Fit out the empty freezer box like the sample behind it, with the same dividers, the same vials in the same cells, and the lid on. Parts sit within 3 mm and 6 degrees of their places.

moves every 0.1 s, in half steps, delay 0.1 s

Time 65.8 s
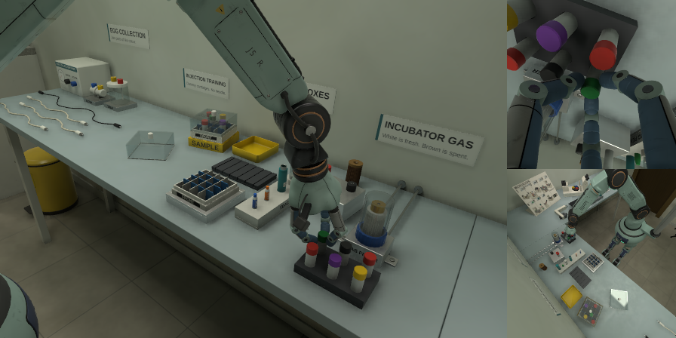C528 R536599376528596508440511579019t500483648i516509647m485509647e458479355

Rt500505497i494496497m506497497
Rt500509496i490494495m509495495
R500490500t500507497i491495496m507496496
R500470500
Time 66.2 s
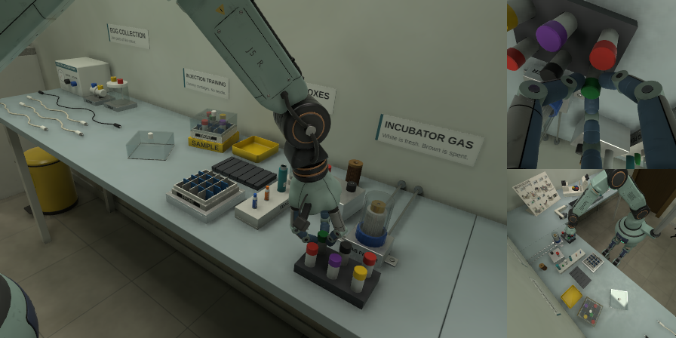C528 R536599376528596508440511579017t500484647i515509647m486508646e458479355

R500450500i492495496
R498436501
R483432515502496499500
R456438535501490497500
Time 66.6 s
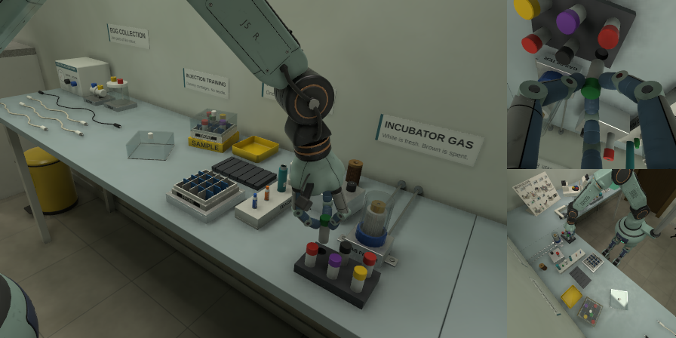C528 R536588376528596509440511579017t500484647i515509647m486508646e453474353

R434450553502484496500
R424464563503478494500
R418476569501476495500
R416484570501474497500
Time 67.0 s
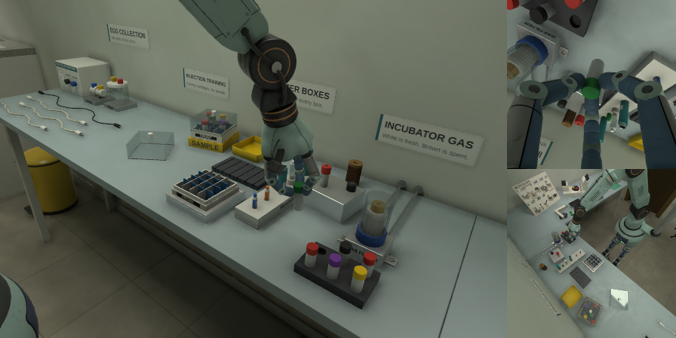C528 R521578388531594514430512571017t500484647i515509647m486508646e441465354

R416490570500474500500
R414492571499474503500t500508497i490493495m508494496
R414496571499474503500t500507497i491494495m507495496
R414500571499474503500i490493495m508494496
